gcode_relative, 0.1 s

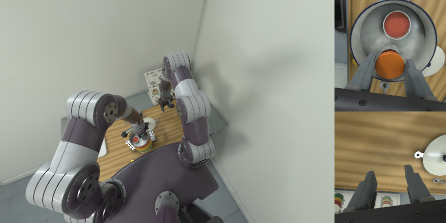R 447 -243 159, 0 0 -100, -23 97 0, 49. L 315 -14 179, 0 0 -100, 100 -3 0, 49. Base. Camera 4 -32 888, 47 -24 -85, -45 -89 0

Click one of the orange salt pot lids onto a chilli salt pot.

T2 G91 G1 X-0.1 Y-0.1 Z-1.7 A0.0 B0.0 C0.0 S39.9
